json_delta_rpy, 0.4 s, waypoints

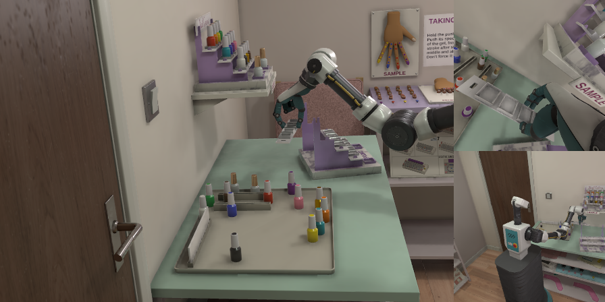R 681 -342 191, 1 -1 -100, 100 0 1, 32, tips 14 22 125, 23 68 125, 6 69 125, -10 43 56, -22 41 51. Base. Camera 253 1357 691, 34 -89 -31, -94 -33 -8

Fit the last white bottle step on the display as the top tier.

{"arm": {"position": {"x": -33.4, "y": -86.2, "z": 52.6}, "rotation": {"roll": -0.1, "pitch": -0.8, "yaw": 12.5}, "grip": 0.17, "thumb": {"thumb_x": 0.0, "thumb_y": 10.2, "thumb_z": -1.6}, "index": {"index_x": -0.6, "index_y": -3.7, "index_z": -0.9}, "middle": {"middle_x": -0.3, "middle_y": -5.4, "middle_z": -1.4}, "ring": {"ring_x": -0.1, "ring_y": 0.3, "ring_z": -0.4}, "little": {"little_x": 0.5, "little_y": -0.4, "little_z": 0.4}}, "base": {"forward": -0.1, "left": 0.0, "turn_left": 0.0}}
